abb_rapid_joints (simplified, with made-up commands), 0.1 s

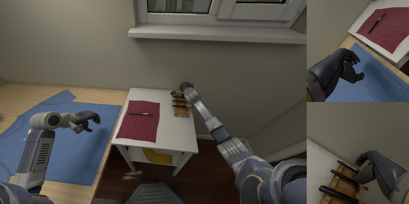R joints 33 44 -55 65 -2 -39 42, 716 -259 847, 42 -7 -91, 89 -15 42, 32, tips 15 23 124, 24 70 125, 7 71 125, -10 40 66, -22 39 59. L joints 82 38 -72 104 54 -78 -23, 454 304 862, 0 0 -100, -90 44 0, 39, tips 15 -20 124, 21 -74 125, 4 -74 125, -12 -75 122, -28 -76 109. Torso joints 563. Base. Camera 111 -5 1422, 67 -4 -74, -6 -100 0
T_ROB_R: MoveAbsJ [32.8,43.6,-55.2,64.6,-1.8,-38.7,42.3], v10, fine, tool0;
T_ROB_R: g_MoveTo 32.4;
T_ROB_R: Set_thumb [15.0,23.4,124.3];
T_ROB_R: Set_index [23.6,70.5,125.3];
T_ROB_R: Set_middle [6.6,71.0,125.0];
T_ROB_R: Set_ring [-9.7,39.9,65.7];
T_ROB_R: Set_little [-21.5,38.9,59.4];
T_ROB_L: MoveAbsJ [82.1,37.8,-71.6,103.9,53.6,-78.1,-22.9], v10, fine, tool0;
T_ROB_L: g_MoveTo 39.0;
T_ROB_L: Set_thumb [15.2,-19.6,124.1];
T_ROB_L: Set_index [21.0,-73.6,125.3];
T_ROB_L: Set_middle [4.1,-73.6,125.3];
T_ROB_L: Set_ring [-12.4,-74.7,121.7];
T_ROB_L: Set_little [-27.7,-76.2,109.3];
Set_torso [562.7];
Set_base [0.0,0.0,0.0];

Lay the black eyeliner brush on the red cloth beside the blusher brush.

T_ROB_R: MoveAbsJ [30.4,44.1,-54.2,59.6,-4.3,-35.1,44.5], v200, fine, tool0;
T_ROB_R: g_MoveTo 24.1;
T_ROB_R: Set_thumb [14.9,27.7,124.3];
T_ROB_R: Set_index [23.6,65.5,125.3];
T_ROB_R: Set_middle [6.6,67.8,125.0];
T_ROB_R: Set_ring [-9.8,40.0,65.8];
T_ROB_R: Set_little [-21.3,38.9,59.4];
T_ROB_L: g_MoveTo 39.1;
T_ROB_L: Set_thumb [15.2,-19.2,124.5];
T_ROB_L: Set_index [20.9,-74.1,125.7];
T_ROB_L: Set_middle [4.1,-73.8,125.4];
T_ROB_L: Set_ring [-12.5,-74.6,121.7];
T_ROB_L: Set_little [-27.5,-76.7,109.6];
